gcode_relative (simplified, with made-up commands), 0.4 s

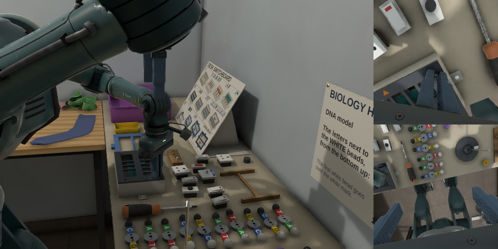R 349 -50 389, 0 0 -100, 0 -100 0, 110. L 396 185 64, 1 0 -100, -66 -75 -1, 7. Base. Camera 244 -726 562, 24 91 -35, 97 -24 4

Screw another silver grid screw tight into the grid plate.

T2 G91 G1 X-0.2 Y-0.1 Z-0.1 A-0.1 B0.0 C-47.9 S0.0
